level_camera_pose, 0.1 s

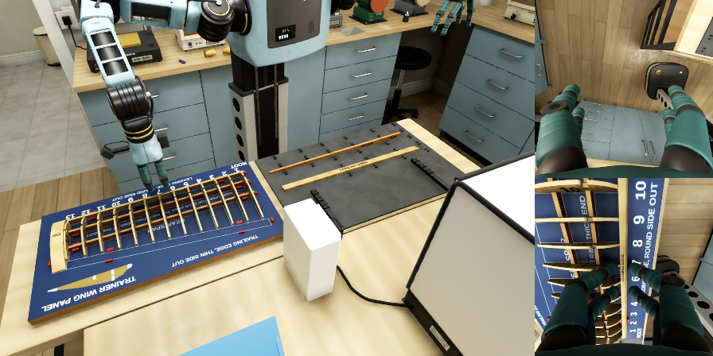R -291 543 621, 1 100 1, -38 -1 92, 13, tips 18 -15 131, 19 14 131, -19 14 131, -19 -14 131. L 597 371 1167, 0 100 0, -83 0 -55, 112, tips 19 66 131, 19 -66 131, -19 -66 131, -19 66 131. Base. Camera 1482, -2 66 75, 100 3 0
R427636405501600501462499592013t500500500i500500500m500500500r500500500 L649593542500600500417500445112t500500500i500500500m500500500r500500500 B500500500

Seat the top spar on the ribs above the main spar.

R443636411502600502462499592013i500501500m500501500r500499500
